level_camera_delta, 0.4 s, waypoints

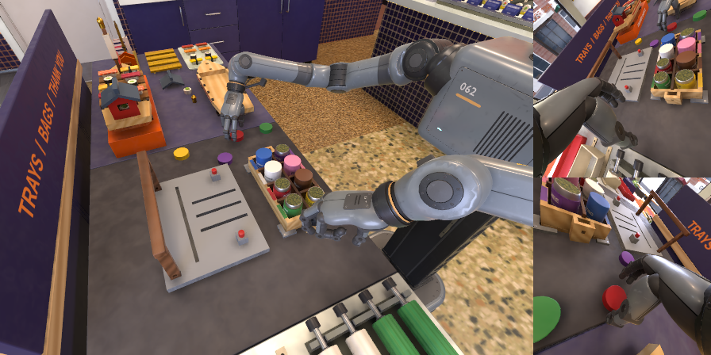R -108 585 790, 0 100 0, -31 0 -95, 72, tips 17 3 124, 28 91 125, 6 91 124, -13 40 66. L 132 429 264, 0 100 0, 93 0 -38, 68, tips 16 -4 124, 27 -88 125, 6 -89 124, -13 -40 66. Base. Camera 620, 0 73 69, 100 -1 0

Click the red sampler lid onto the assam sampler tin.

R499520500500500501486t500508500i500494500m500491500r500500500 L500500501501499501501t500500500i500500500m500500500r500500499 B500500500
